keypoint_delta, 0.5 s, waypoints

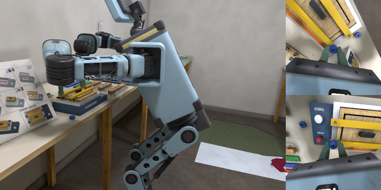R -320 344 1277, 0 100 1, -1 1 -100, 24. L -381 341 1096, 0 100 1, 31 1 -95, 24. Base. Camera 1250, 2 29 96, 100 -6 0

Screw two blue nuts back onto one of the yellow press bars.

R500500500535500470466500527 L501500500456500516540501484 B500500500
